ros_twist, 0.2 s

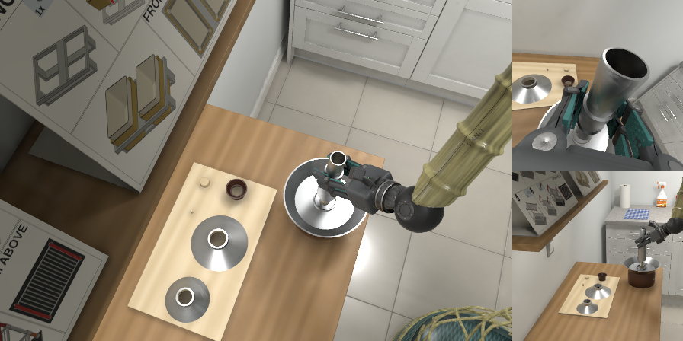R 726 -137 253, 79 -25 -56, -30 -95 0, 40. Camera 668 297 1196, 20 -35 -91, -90 -44 -2

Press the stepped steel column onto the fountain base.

twist: {linear: {x: 0.003, y: 0.003, z: -0.125}, angular: {x: 0.00, y: 0.00, z: 0.00}}
gripper: {position: 0.030}
